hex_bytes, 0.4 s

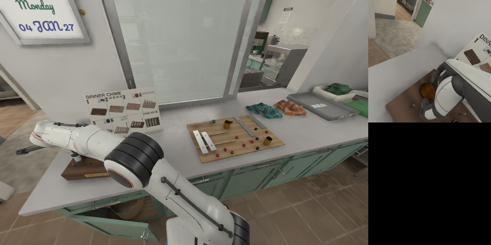R -567 576 417, -1 100 -4, -47 3 88, 35, tips 23 26 164, 23 101 157, 9 64 89, -14 61 80, -31 60 72. Base. Camera 1563, 0 64 77, 100 0 0

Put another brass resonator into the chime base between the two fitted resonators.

7C67E8653800800800A518127AA87F7FC87D8D98007F789B8047E18798017E285B800800800
